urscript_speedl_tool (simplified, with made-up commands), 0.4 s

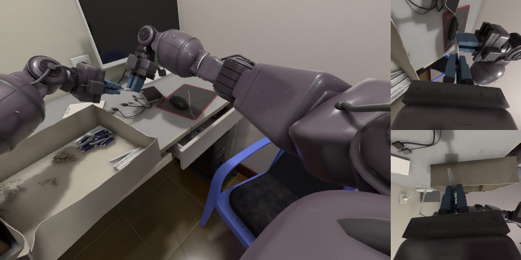R -218 300 563, -38 77 -51, 85 8 -51, 8. L -255 266 498, 54 53 66, 32 -85 42, 8. Camera 444, 0 67 75, 100 0 0

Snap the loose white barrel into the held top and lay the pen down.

right: speedl(in_tool([-0.005, 0.009, 0.002, 0.00, 0.00, 0.00]), a=5)
right: rq_move(254)
left: speedl(in_tool([0.000, 0.000, 0.000, 0.00, 0.00, 0.00]), a=5)
left: rq_move(255)
